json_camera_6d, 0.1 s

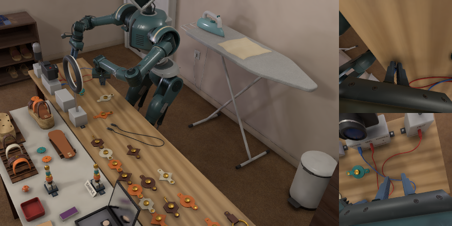R -616 -351 2267, -30 85 42, -55 -52 65, 31. L -425 -191 2261, -7 56 83, -100 -2 -6, 8. Base. Camera 1211, 5 -81 -59
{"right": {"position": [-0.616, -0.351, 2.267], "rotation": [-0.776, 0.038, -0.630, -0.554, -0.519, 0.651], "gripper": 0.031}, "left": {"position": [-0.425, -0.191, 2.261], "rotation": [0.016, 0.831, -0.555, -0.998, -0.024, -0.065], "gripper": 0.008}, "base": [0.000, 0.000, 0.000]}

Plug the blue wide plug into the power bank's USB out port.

{"right": {"position": [-0.614, -0.350, 2.264], "rotation": [-0.775, 0.039, -0.630, -0.558, -0.510, 0.655], "gripper": 0.031}, "left": {"position": [-0.426, -0.192, 2.260], "rotation": [0.016, 0.831, -0.555, -0.997, -0.027, -0.068], "gripper": 0.000}, "base": [0.000, 0.000, 0.000]}
